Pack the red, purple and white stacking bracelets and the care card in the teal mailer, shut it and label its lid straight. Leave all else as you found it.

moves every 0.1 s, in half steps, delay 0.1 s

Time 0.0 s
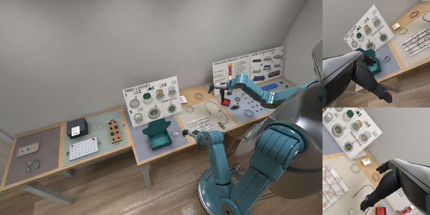C548 R598688444500600500440500580096t515488623i521606624m504606625e676676421 L547701362500600500560500420096t515512623i521394624m504394625e573679276

hold
R500506500e496510493 L500506500
R500522500e490532482 L500520500e504520502
R500540500e488552476 L500538500e505538503
R500550500e488562474 L500550500e507546502
R500552500e488562474 L498554501e508546501
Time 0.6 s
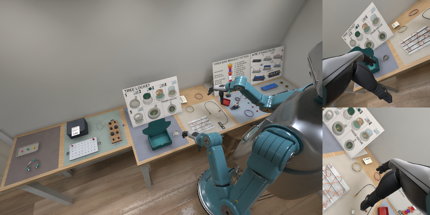C548 R598696444500600500440500580096t515488623i521606624m504606625e675685417 L547709362500600500560500420096t515512623i521394624m504394625e574686276

R500548500e486560475 L498552501e508546503
R500538500e482556479 L500542500499500498500e502546506
R500520500e480540480 L500524500e497534505
Re485518486
hold
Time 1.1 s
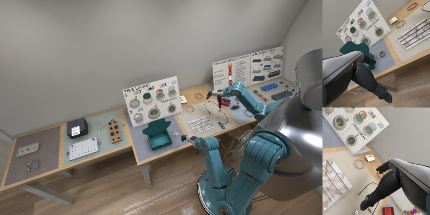C548 R598703444500600500440500580096t515488623i521606624m504606625e671697411 L546717362501600499560499420096t515512623i521394624m504394625e575695277

hold
R500502500
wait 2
Ri499500500m500491500
Ri497500500m500470494
Ri495500500m501448474
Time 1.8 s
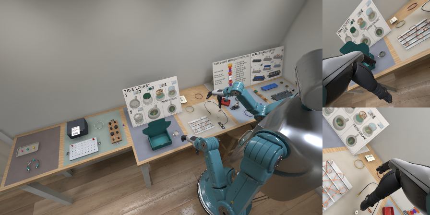C548 R598703444500600500440500580096t515488623i521606624m504600625e671697411 L546717362501600499560499420096t515512623i521394624m504394625e575695277

Ri495500500m502450454
Rm502471458
Rm501491476
hold
Rm500500498
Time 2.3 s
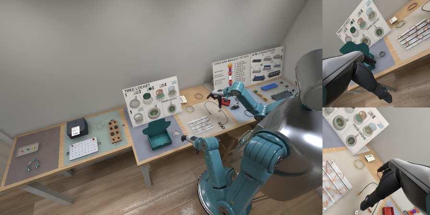C548 R598703444500600500440500580072t515488623i515605624m506544576e671697411 L546717362501600499560499420096t515512623i521394624m504394625e575695277

Rm500500499
R500504513t500504501i500491502
R500514552500502500500t500509502i500485502e521482545
R499522591500504500500t500511501i500484497e525472566
R501526611500506500500t500512499i500489492e516472555
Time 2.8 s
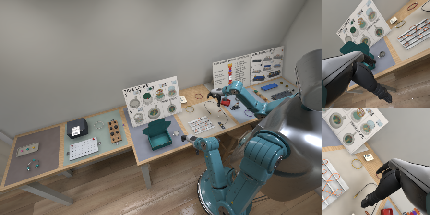C548 R598706454501600500441500581056t515496625i515590625m506544575e673694418 L546717362501600499560499420096t515512623i521394624m504394625e575695277

R501528611500506500500t500510496i500490485e503478540
R501528608501506502500t500510490i501490486e498478534
R499532606501506502500t500512484i501490491
R500542601501506502500t500510486i501490497
R501552589t501511491i501494499
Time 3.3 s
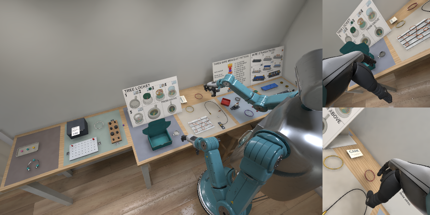C548 R598715481501600500445501584029t516515609i516573608m506544575e672687428 L547717362501600499560499420096t515512623i521394624m504394625e575695277

R500562574501504502500t501510497i501495500
R500560558t502511499i501495500
R499544538t500500499i501497499m500500499
R499524520t499495500i500499500
R499510508t500499500i500499500
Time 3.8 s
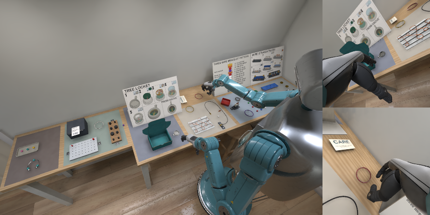C548 R598727495500600500447501585018t517523606i518567607m506544574e669684431 L546717362501600499560499420096t515512623i521394624m504394625e575695277

Rt500503500
R500500500m500500501
Rt501504500
Rt501506499i501493498m500500499
R489516494t501502500i500499500m500499500
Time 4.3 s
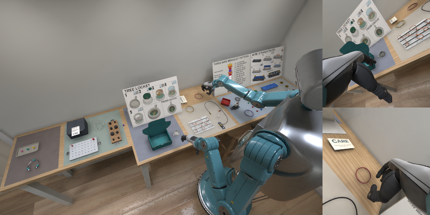C548 R598727495500600500447500585012t517528606i518565607m506544574e669684430 L546717362501600499560499420096t515512623i521394624m504394625e575695277

R475540487i500501500m500500501
R470552484t500499501i499503501m500500501
R474552485
R484546490
R493538495
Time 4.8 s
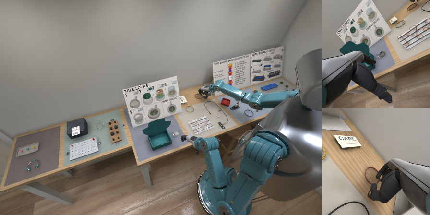C548 R592739492500600500447500585011t518528607i517565608m506543575e663685427 L546717362501600499560499420096t515512623i521394624m504394625e575695277

R499528498
R500522500
R500514500
hold
hold
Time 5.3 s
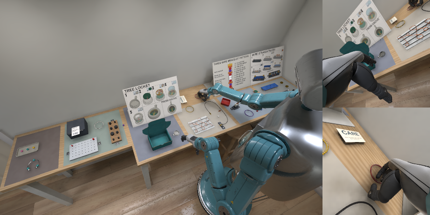C548 R592744491500600500447500585011t518528607i517565608m506543575e661684427 L546717362501600499560499420096t515512623i521394624m504394625e575695277

R500502500
R500506500
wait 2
Rt500503499i500497500
Rt500505499i501495500
Rt500505500
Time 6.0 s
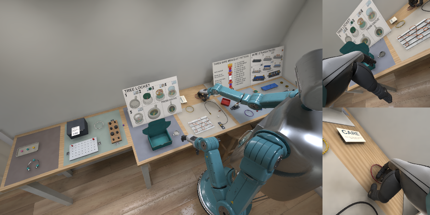C548 R592744492500600500447500585008t518531606i518563607m506543575e661684427 L546717362501600499560499420096t515512623i521394624m504394625e575695277

Ri501495500
Ri500496500
Rt500502500i500496501
Rt500502500i500496501
Rt500503500i501495500
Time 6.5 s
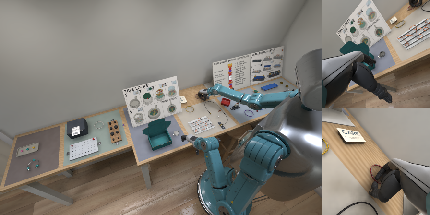C548 R591744492500600500447500585000t518535607i519557608m506543575e661684427 L546717362501600499560499420096t515512623i521394624m504394625e575695277

Rt500503500i501495500
Rt500503500i500496500
Rt500499499i500500499
Rt500501498i500498498m500500498
Rt500502498m500500497
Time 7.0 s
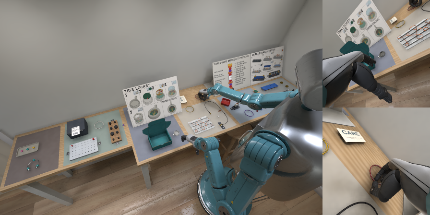C548 R592744491500600500447500585000t518536606i519553607m506543574e661684427 L546717362501600499560499420096t515512623i521394624m504394625e575695277

Rt500503498i500497499m500500497
Rm500500497
Rm500500497
Rm500500497
Rm500500497
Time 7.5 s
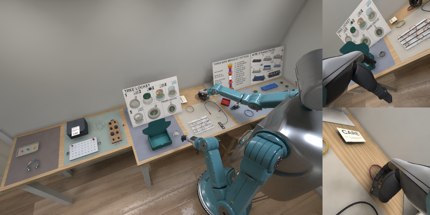C548 R592744491500600500447500585000t517537605i519553607m506544569e661684427 L546717362501600499560499420096t515512623i521394624m504394625e575695277

Rt501503499m500500497
hold
R500496500m500500497 L491492505500498500500t500498500i500501500m500501500
R500488500 L479474516500494500500t500492502i500505501m500503500
R500482500 L470458521500492500500t500496501i500503501
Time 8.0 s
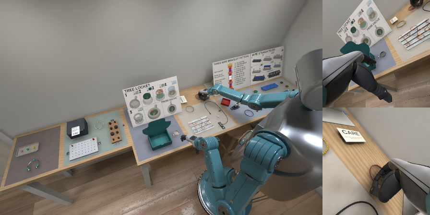C548 R592743491500600500447500585000t518537606i519553607m506544565e662685427 L545715364501600499562499421096t515509624i521397625m504395625e573696280

R501480502 L467452520500490500500t500501500i500499500m500501500
R500466500 L469452519500490500500i500498500
R498446501 L472450516501490502500
R500432500i501496498m500501500e517492517 L470452518501490502500
R503428497e524486527 L469454519500490500500
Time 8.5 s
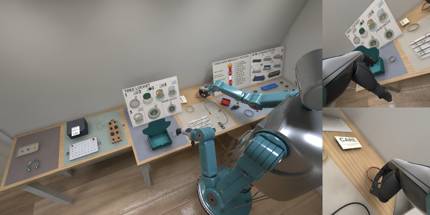C548 R592732491500600500447500585000t518537606i519553608m506544564e664684429 L536702368500600500569500427096t515510624i521396625m504396625e563697293

R508430488500492500500e531490523 L469456522498490501500
R515432471498482501500 L466458522500490503500
R526434454498472501500 L464462523501490502500
R536438437499462498500 L463464524500490500500
R542440426499454498500 L461466526500490500500
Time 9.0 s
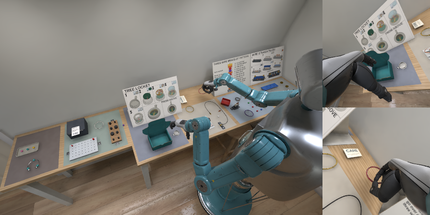C548 R597714482500600501432499573000t518537606i519552608m506545564e676684432 L527692374500600500575500434096t515510624i521396625m504396625e553694308

R545440424499452498500 L458470525501488502500
R545440424497452500500 L457474527501488502500
R542438424497452500500 L455478528501488502500
R542438424499452498500 L454480529501488502500
R544440425499452498500 L452482531500488503500
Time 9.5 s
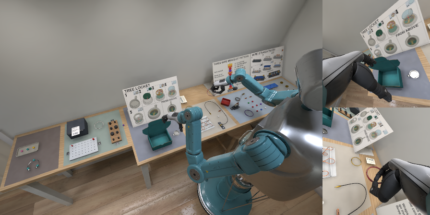C548 R608698462500600501407499538000t518537606i519552608m506545564e692683434 L516685382499600501582501442096t515510624i521396625m504396625e546689318

R542442429497456500500 L454484529500488503500
R537446436497460500500 L457486527501490502500
R529458448497468500500 L467488520501492502500
R519472467497478500500 L479492513501494502500
R510486484497488500500 L490496506
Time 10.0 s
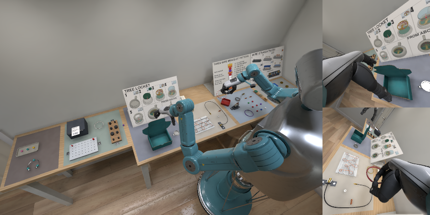C548 R617686447500600500400500507000t518537606i519552608m506545564e699679437 L506681388498600501586502450096t515510624i521396625m504396625e542684325

hold
R500498500500500500500
hold
hold
hold
B499501494
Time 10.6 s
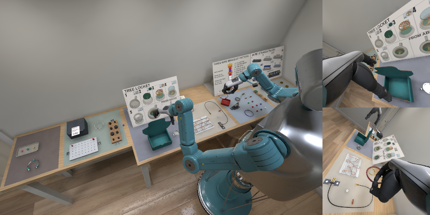C548 R618686447500600500400500505000t518537606i519552608m506545564e699678437 L506681388498600501586502450096t515510624i521396625m504396625e542684325

B498503484
B497506473
B496508462
B495510452
B494512444
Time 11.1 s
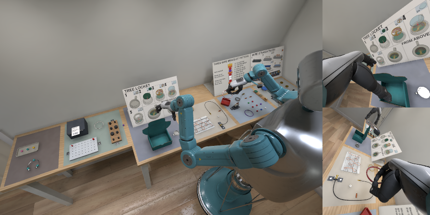C548 R629686446500600500401500517000t518537606i519552608m506545564e709678427 L511681400498600501580502440096t515510624i521396625m504396625e539684334

B493514437
L500500500 B493515431
B493516426
B492517424
B492517423
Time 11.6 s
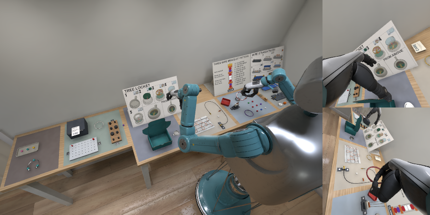C548 R654686438500600500410500543000t518537606i519552608m506545564e726679399 L528681426498600501561502421096t515510624i521396625m504396625e538684355

R499500498t500502500 B492517423
B493516425
B493515430
Rt500504499 B493514435
B494512442
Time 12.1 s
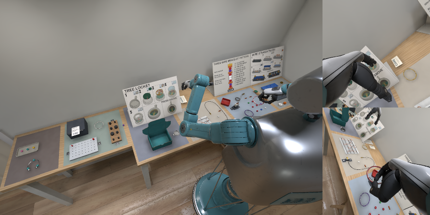C548 R677686424500600500425500566000t518536607i520552607m506545564e735679366 L552681447499600502537502407096t515510624i521396625m504396625e542684375

B495510450
B496509460
B497507470
B498504481
B499501492
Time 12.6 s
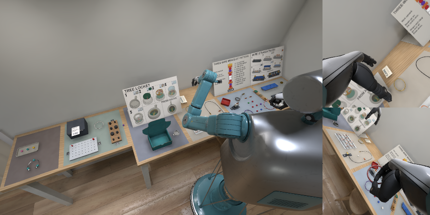C548 R686686414500600500435500576000t518537607i520552607m506545564e736679349 L567681455499600502524502403096t515510624i521396625m504396625e546684385

hold
hold
hold
hold
hold
L487534525
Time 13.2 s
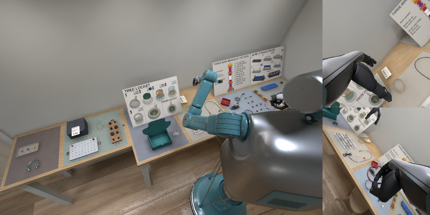C548 R687686414500600500435500576000t518537607i520552607m506545564e736679349 L567681455499600502523502403096t515510624i521396625m504396625e547684385

L474566552
L467584563500498500500
L467584563
L467582563
L467582563
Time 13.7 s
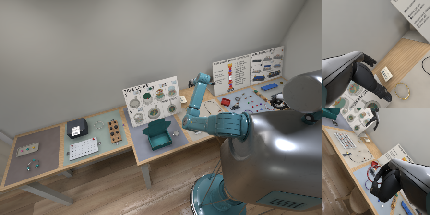C548 R687686414500600500435500576000t518537607i520552607m506545564e736679349 L560699468499600501524501403096t515510624i521396625m504396625e546686383

L467582563503498500500
L467582563
L470576557
L474566549
L482546534
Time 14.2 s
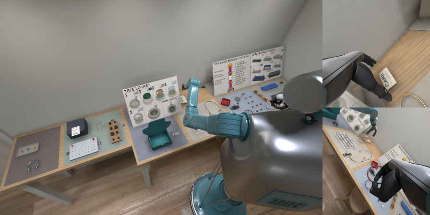C548 R687686414500600500435500576000t518537607i520552607m506545564e736679349 L552719483499600501525501403096t515510624i521396625m504396625e548682388

L489526520
L495512510
Rt500504497i500497499 L498504504
hold
hold
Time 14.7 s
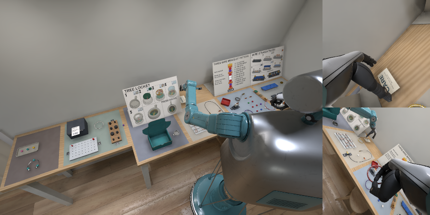C548 R687686414500600500435500576000t518537607i519552608m506545564e736679349 L550724487499600502525502403096t515510624i521396625m504396625e549681390

hold
L498532501499498498500
L495562504
L497570503
L496556501
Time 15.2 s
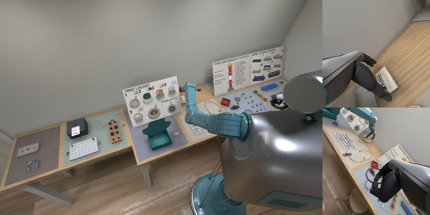C548 R687686414500600500435500576000t518537607i519552608m507545564e736679349 L549733488500600501526501403096t515510624i521396625m504396625e551681391

L499542498
L500526500
L500514500
hold
hold
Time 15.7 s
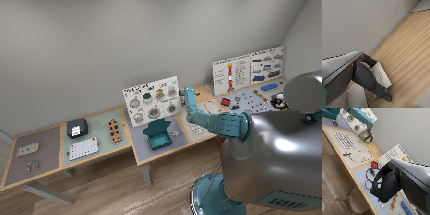C548 R687686414500600500435500576000t518537607i519552608m507545564e736678349 L549740488500600502526502403096t515510624i521396625m504397625e553681392

hold
L500500500t500493501i500507501m500506500
L500498500t500489501i500513501m500511500
L500496500t500486500i500512500m500512500
Lt500499500i500498499m500500501
Li500496500m500496500
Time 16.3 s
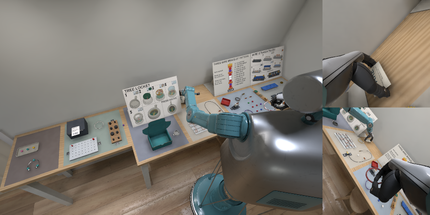C548 R687686414500600500435500576000t518537607i519552608m506545564e736679349 L549740488500600502526502403081t515502624i521405625m504406625e553681392

hold
Lt500496500i500504500m500503499
Li500504500
Li500503500m500504500
L500496500t500499500i500501500m500501500
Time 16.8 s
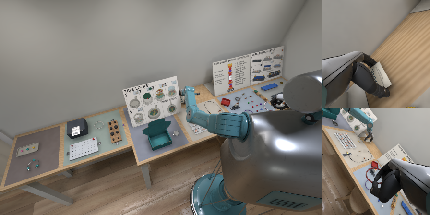C548 R687686414500600500435500576000t518537607i519552608m507545564e736679349 L549739488500600502526502403081t515502624i521405625m504406625e552681392

L500488500
L499482498
L500478500t500498500
L502468499
L502448499
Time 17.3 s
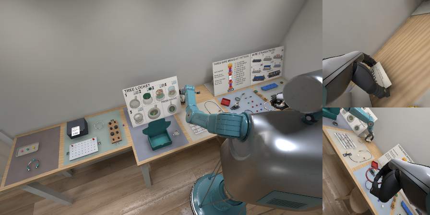C548 R687686414500600500435500576000t518537607i519552608m507545564e736679349 L549734488500600502526502403081t515502624i521405625m504406625e551681391

L509434489500502500500
L522430476500506500500
L536434459500512500500
L548436445498516501500
L555440439497520500500
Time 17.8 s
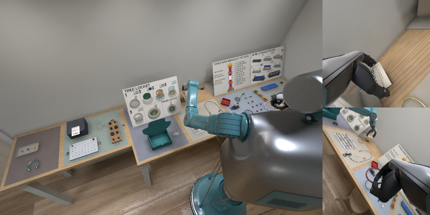C548 R687686414500600500435500576000t518537607i519552608m507545564e736679349 L556717480499600502518503402081t515502624i521405625m504406625e548685385

L557444435497524500500
L554450434497532500500
L554456434497538500500e475506477
L554460434497544500500
L554464434497548500500
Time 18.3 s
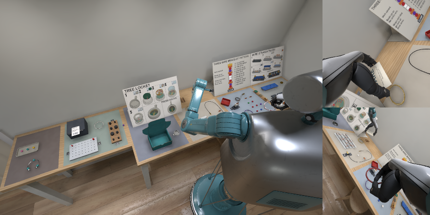C548 R687686414500600500435500576000t518537607i519552608m506545564e736679349 L570704463499600502489502401081t515502624i521405625m504406625e542688378

L554466434497550500500
L553466436499552498500
L554466434499552498500
L554464434497552500500
L553464436497552500500
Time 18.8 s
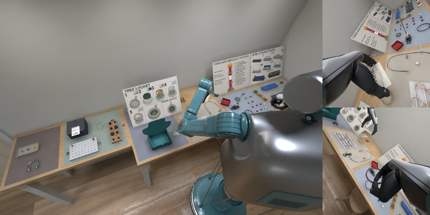C548 R687686414500600500435500576000t518537607i519552608m507545564e736679349 L585695446500600501446501416081t515502624i521405625m504406625e538687376

L553464436497552500500
L551468437497548500500
L547470444497544500500
L537476457499536498500e496484517
L525484473499524498500e488482513
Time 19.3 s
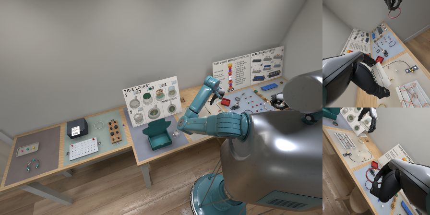C548 R687686414500600500435500576000t518537607i519552608m507545564e736678349 L597686431499600501417500444081t515502624i521405625m504406625e538684380

L511492485499512498500e489488509
Le495496504
hold
hold
L500500500 B499502502
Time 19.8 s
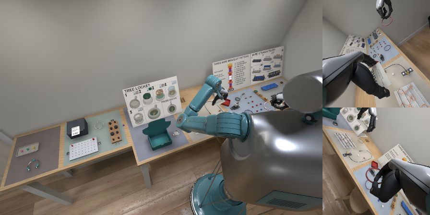C548 R687686414500600500435500576000t518537607i519552608m506545564e736679349 L598685429500600500414500449081t515502624i521405625m504406625e537683381

B497509508
B494519517
B490528526
L494500500 B487537533
B484545540
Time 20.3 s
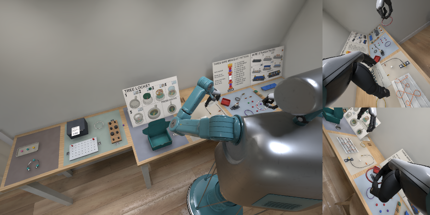C548 R667686416500600500429500571000t518537607i519552608m506545564e721679355 L578685424500600500418500442081t515502624i521405625m504406625e520683372

B481551546
B479556551
B478560554
B477561556
B476562557
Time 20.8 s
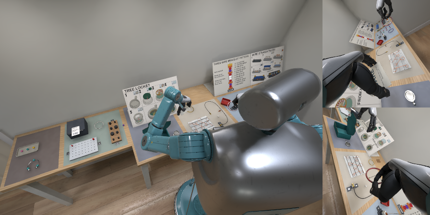C548 R615686414500600500417500556000t518537607i519552608m507545564e680679365 L525685405500600500431500427081t515502624i521405625m504406625e479683342

B476561556
B478559554
B480555550
B482549545
B484542539
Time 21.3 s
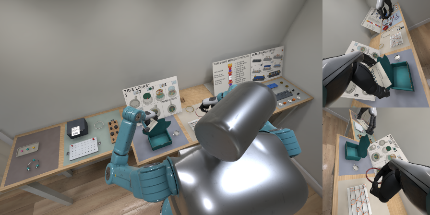C548 R563686402500600500407500538000t518537607i519552608m507545564e637679366 L477685374500600500447500415081t515502624i521405625m504406625e445683304

B487535532
B491527524
B494518516
B498508507
hold
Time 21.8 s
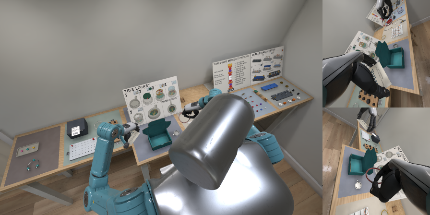C548 R543686393500600500405500530000t518537607i519552608m506545564e619679364 L460685359500600500454501411081t515502624i521405625m504406625e433683286

hold
hold
hold
hold
hold
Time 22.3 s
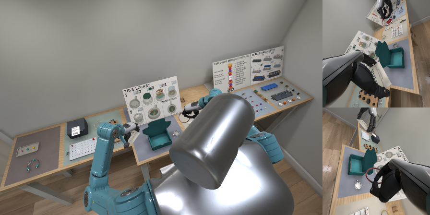C548 R543686394500600500405500530000t518537607i519552608m507545564e620679364 L460685360500600500454500411081t515502624i521405625m504406625e433683287

L529528518500514500500
L556556534500526500500
L571568542502532499500
L571566542502532499500
L569568540502532499500
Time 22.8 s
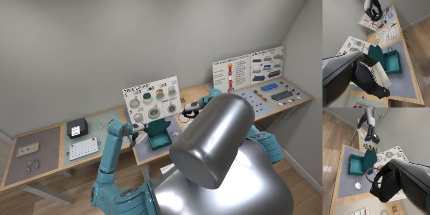C548 R543686394500600500405500530000t518537607i519552608m507545564e620679364 L473698367501600500437500423081t515502624i521405625m504406625e440686292

L569568540502534499500
L571568542502534499500
L568566542503532500500
L560568538503528500500
L551570535502522499500
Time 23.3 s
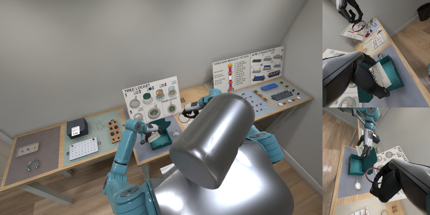C548 R543686394500600500405500530000t518537607i519552608m507545564e620679364 L491716378501600500417501444081t515502624i521405625m504406625e450688302

L539574527502514499500
L525574520e518502511
L513566515502502499500e508500506
L505556509
L502546506
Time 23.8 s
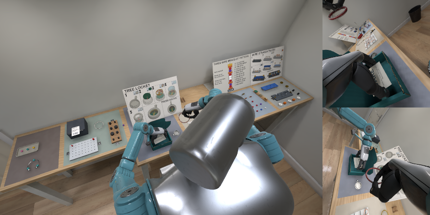C548 R543686394500600500405500530000t518537607i519552608m507545564e620679364 L497734383502600501413502450081t515502624i521405625m504406625e456689305

L501536502
L500520500
hold
hold
hold
Rt501504498i501496497 Lt500499500i500501500
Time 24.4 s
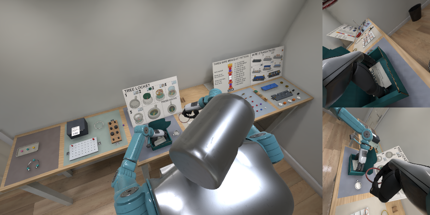C548 R543686394500600500405500530000t518537607i519552608m507545564e620679364 L497739384502600501413502450081t515502624i521405625m504406625e457689305

Lt500501500i500501500
Li500499500m500499500
Lt500502500i500498500m500498500
Lt500502500i500497500m500497500
Lt500504500i500496500m500496500
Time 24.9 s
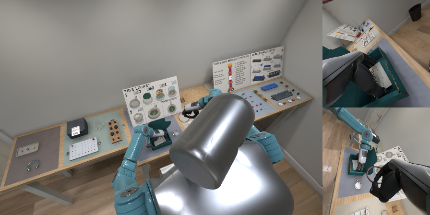C548 R543686394500600500405500530000t518537607i519552607m506545564e620679364 L497739384502600501413502450086t515504624i521403625m504404625e457689305

Lt500503500i500498500
Lm500498500
hold
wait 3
L500478500
L500452500
